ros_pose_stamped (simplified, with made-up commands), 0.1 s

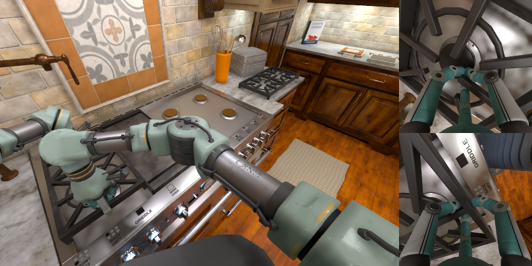R 408 199 76, -12 -5 -99, -85 53 8, 11, tips 0 -13 146, 17 11 145, -6 4 146. L 696 359 28, 22 14 -96, 0 -99 -14, 0, tips 0 4 145, 7 -5 145, -6 -5 145. Base. Head -14 41. Camera 112 -17 584, 72 -19 -66, -25 -97 0
right_pose: {position: {x: 0.4075, y: 0.1994, z: 0.0763}, orientation: {x: 0.486, y: -0.871, z: -0.008, w: 0.065}}
right_gripper: {position: 0.0110}
right_thumb: {thumb_x: 0.0000, thumb_y: -0.0134, thumb_z: 0.1457}
right_index: {index_x: 0.0171, index_y: 0.0109, index_z: 0.1448}
right_middle: {middle_x: -0.0058, middle_y: 0.0036, middle_z: 0.1461}
left_pose: {position: {x: 0.6964, y: 0.3589, z: 0.0284}, orientation: {x: -0.991, y: 0.007, z: -0.113, w: 0.071}}
left_gripper: {position: 0.0000}
left_thumb: {thumb_x: 0.0000, thumb_y: 0.0043, thumb_z: 0.1453}
left_index: {index_x: 0.0071, index_y: -0.0049, index_z: 0.1452}
left_middle: {middle_x: -0.0060, middle_y: -0.0050, middle_z: 0.1455}
base: {forward: 0.0000, left: 0.0000, turn_left: 0.000}
head: {pan: -0.249, tilt: 0.721}

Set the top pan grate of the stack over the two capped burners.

right_pose: {position: {x: 0.4102, y: 0.1984, z: 0.0823}, orientation: {x: 0.489, y: -0.870, z: -0.007, w: 0.059}}
right_gripper: {position: 0.0132}
right_thumb: {thumb_x: 0.0010, thumb_y: 0.0026, thumb_z: 0.1367}
right_index: {index_x: -0.0128, index_y: -0.0093, index_z: 0.1218}
right_middle: {middle_x: 0.0252, middle_y: -0.0014, middle_z: 0.1231}
left_pose: {position: {x: 0.6944, y: 0.3593, z: 0.0231}, orientation: {x: -0.991, y: 0.007, z: -0.111, w: 0.072}}
left_thumb: {thumb_x: 0.0000, thumb_y: 0.0041, thumb_z: 0.1442}
left_index: {index_x: 0.0039, index_y: -0.0027, index_z: 0.1430}
left_middle: {middle_x: -0.0028, middle_y: -0.0019, middle_z: 0.1432}
